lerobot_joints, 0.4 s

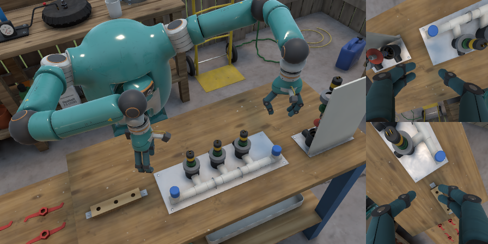R joints 112 44 -65 94 98 -100 105, 483 -41 1017, 2 0 -100, 87 -49 2, 44, tips 0 -31 145, 12 30 146, -12 30 146. L joints 115 95 -89 93 -73 90 -92, 482 431 1019, 1 -1 -100, -41 -91 0, 45, tips 0 32 145, 12 -30 147, -12 -31 147. Torso joints 433. Base. Camera 1011 -71 1725, -65 19 -73, 37 93 -9
{"right_j1.pos": 111.6, "right_j2.pos": 44.2, "right_j3.pos": -65.4, "right_j4.pos": 93.8, "right_j5.pos": 97.8, "right_j6.pos": -99.9, "right_j7.pos": 104.6, "right_grip.pos": 35, "right_thumb_x.pos": 0.0, "right_thumb_y.pos": -30.9, "right_thumb_z.pos": 145.0, "right_index_x.pos": 11.5, "right_index_y.pos": 30.1, "right_index_z.pos": 146.3, "right_middle_x.pos": -11.5, "right_middle_y.pos": 29.8, "right_middle_z.pos": 146.1, "left_j1.pos": 114.6, "left_j2.pos": 95.0, "left_j3.pos": -88.6, "left_j4.pos": 92.7, "left_j5.pos": -73.0, "left_j6.pos": 90.5, "left_j7.pos": -92.3, "left_grip.pos": 36, "left_thumb_x.pos": 0.0, "left_thumb_y.pos": 31.6, "left_thumb_z.pos": 144.9, "left_index_x.pos": 11.5, "left_index_y.pos": -30.3, "left_index_z.pos": 146.5, "left_middle_x.pos": -11.5, "left_middle_y.pos": -30.7, "left_middle_z.pos": 146.5, "t1.pos": 432.8, "forward.pos": 0.0, "left.pos": 0.0, "turn_left.pos": 0.0}

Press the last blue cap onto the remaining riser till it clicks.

{"right_j1.pos": 109.4, "right_j2.pos": 47.9, "right_j3.pos": -65.4, "right_j4.pos": 101.0, "right_j5.pos": 99.1, "right_j6.pos": -98.3, "right_j7.pos": 107.7, "right_grip.pos": 35, "right_thumb_x.pos": 0.0, "right_thumb_y.pos": -31.1, "right_thumb_z.pos": 144.8, "right_index_x.pos": 11.5, "right_index_y.pos": 30.3, "right_index_z.pos": 146.3, "right_middle_x.pos": -11.5, "right_middle_y.pos": 30.7, "right_middle_z.pos": 146.0, "left_j1.pos": 113.0, "left_j2.pos": 99.3, "left_j3.pos": -89.1, "left_j4.pos": 96.3, "left_j5.pos": -72.9, "left_j6.pos": 89.1, "left_j7.pos": -93.5, "left_grip.pos": 36, "left_thumb_x.pos": 0.0, "left_thumb_y.pos": 31.7, "left_thumb_z.pos": 144.9, "left_index_x.pos": 11.5, "left_index_y.pos": -30.4, "left_index_z.pos": 146.5, "left_middle_x.pos": -11.5, "left_middle_y.pos": -30.9, "left_middle_z.pos": 146.5, "t1.pos": 433.6, "forward.pos": 0.0, "left.pos": 0.1, "turn_left.pos": 0.0}
